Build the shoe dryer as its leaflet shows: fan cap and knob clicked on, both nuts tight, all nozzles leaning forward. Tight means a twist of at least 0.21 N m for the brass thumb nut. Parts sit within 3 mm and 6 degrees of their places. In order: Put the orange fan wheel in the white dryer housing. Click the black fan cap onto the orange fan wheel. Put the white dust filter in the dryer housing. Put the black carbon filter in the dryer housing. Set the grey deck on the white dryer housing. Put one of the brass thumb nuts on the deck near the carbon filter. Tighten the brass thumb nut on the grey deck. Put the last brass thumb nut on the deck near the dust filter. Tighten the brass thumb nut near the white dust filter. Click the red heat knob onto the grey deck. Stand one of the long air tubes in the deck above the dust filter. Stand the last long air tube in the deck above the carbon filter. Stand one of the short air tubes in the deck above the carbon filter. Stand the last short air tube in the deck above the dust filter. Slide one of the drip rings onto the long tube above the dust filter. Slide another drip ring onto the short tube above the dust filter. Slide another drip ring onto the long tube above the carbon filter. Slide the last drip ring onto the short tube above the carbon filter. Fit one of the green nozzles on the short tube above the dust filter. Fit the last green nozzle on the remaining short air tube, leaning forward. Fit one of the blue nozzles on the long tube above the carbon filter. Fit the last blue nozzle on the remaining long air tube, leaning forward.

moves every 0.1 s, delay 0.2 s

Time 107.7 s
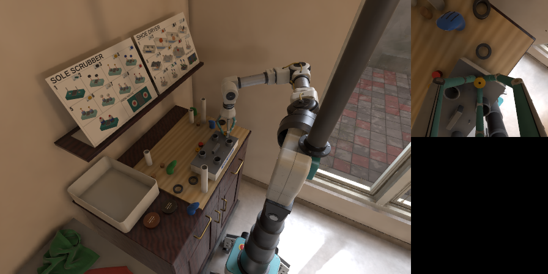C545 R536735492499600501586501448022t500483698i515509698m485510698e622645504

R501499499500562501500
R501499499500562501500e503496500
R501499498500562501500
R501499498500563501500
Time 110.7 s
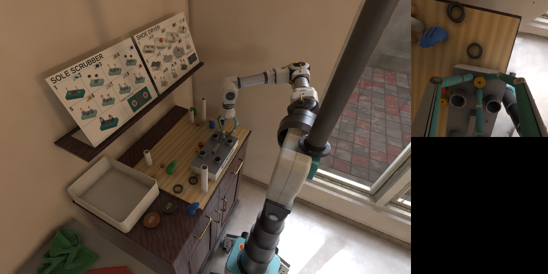C545 R535735492499600501581501441036t500475699i521512700m479512700e622644504

R501498498500435499500
R501498498500435500500
R501498498500435500500
R501499499500435500500
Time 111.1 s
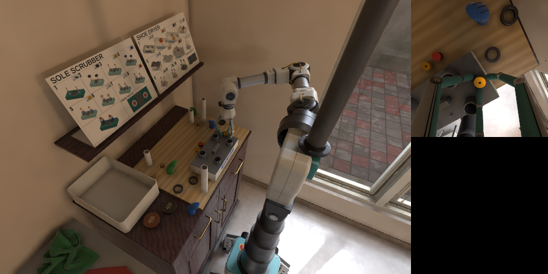C545 R536735492500600501598500519036t500475699i521512700m479512700e622645504

R501499499500435499500
R501499499501435499500e502497500
R501499499501434499500
R501498499500434500500
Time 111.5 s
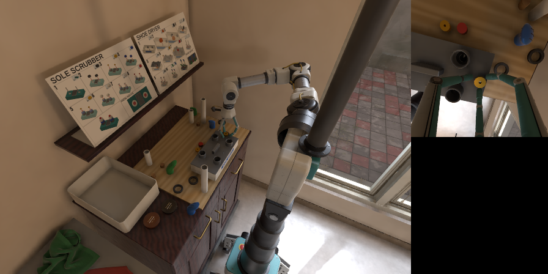C545 R536735492500600501554500584036t500475699i521512700m479512700e622645504

R501499499500435499500
R501499500500435499500
R500499499500435499500
R500499499500435499500
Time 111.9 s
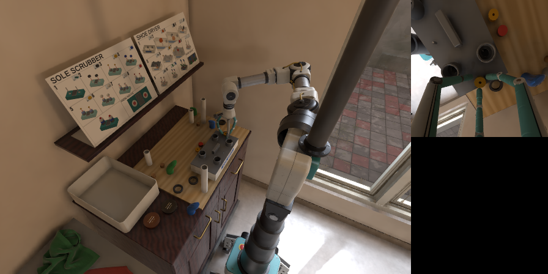C545 R536735492500600501475499597036t500475699i521512700m479512700e622644504

R500498499500435500500
R500498499500438500500t500502501i498499500m503498500
R500498499500456500500t500504501i496497500m505497500
R500499498500476500500t500505500i496497500e500497500
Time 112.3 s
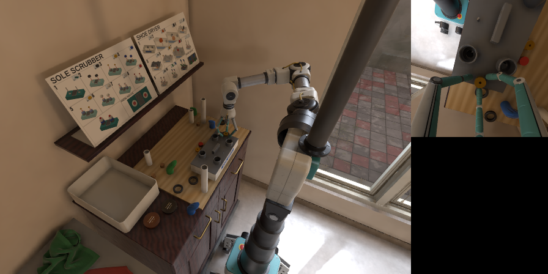C545 R536735492500600501417499556036t500475699i521512700m479512700e622644504

R500499498500491500500t500506500i496498500m505498500
Rt500503499i497498499m503498499
Rt500508497i489494496m511494496
Rt500515494i480489492m520489492
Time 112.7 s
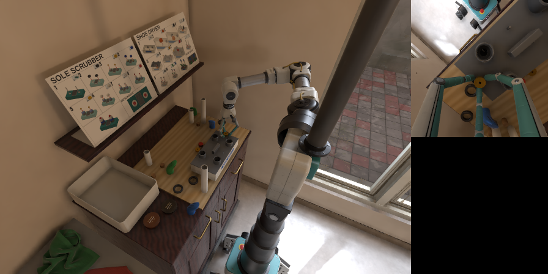C545 R536735492499600500402499519026t500481700i518510700m484509700e622644504

Rt500518493i476486489m524486489
R500498499501504500500i476485489m524486489
R501498499501522500500t500517494i476485490m525486489
R501498498500544500500t500518494i475485489
R501498498500559500500i473487489m524485489
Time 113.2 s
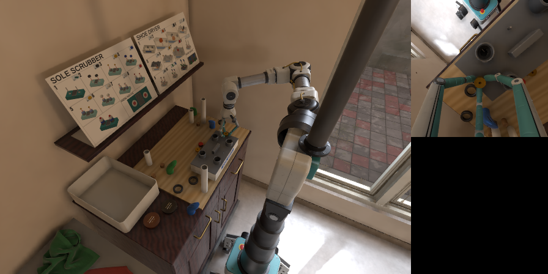C545 R536735492499600501403499522022t500483698i517509699m486509699e622644504

R501498498500564501500t500519494i472487489m524484489
R501498498500565501500t500519493i472486488
R501498498500565501500
R500498498500565501500
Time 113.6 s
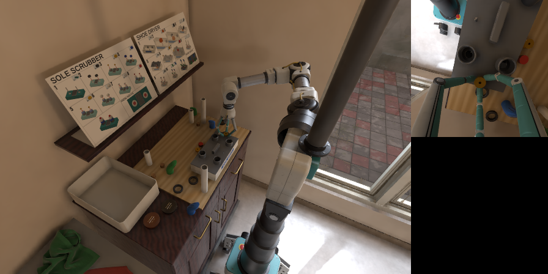C545 R536735492500600501433499574022t500483698i517509699m486509699e622644504

R500498498500565500500
R500498498500566501500
R500498498500566501500e502497500
R500498498500565501500
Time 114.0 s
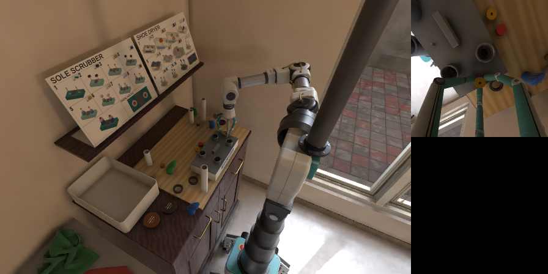C545 R536735492500600501518499598022t500483698i517509699m486509699e622645504

R500498498500565501500i472487488m525484488
R500498498500565501500
R500498498500566501500
R500498498500566500500
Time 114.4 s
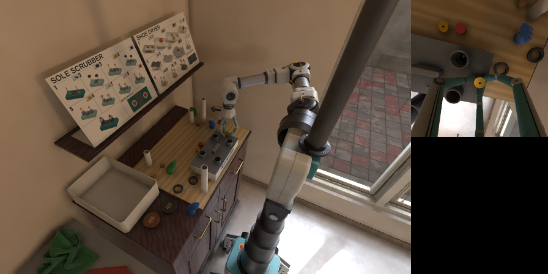C545 R536735492500600501578500562022t500483698i516509699m486509699e622644504

R500498499500565500500
R500498499500565501500
R500497499500565501500
R500497499500565501500e502497500
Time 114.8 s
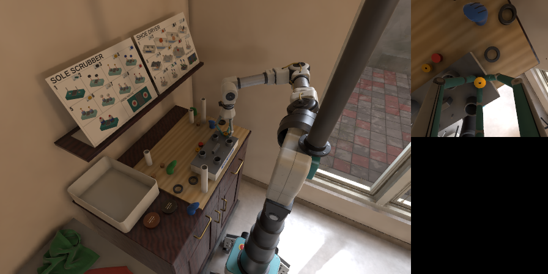C545 R536736492500600501599500485022t500483698i516509699m486509699e622645504

R500498499500565501500
R500497499500565501500
R501497499500566501500
R501497499500566500500
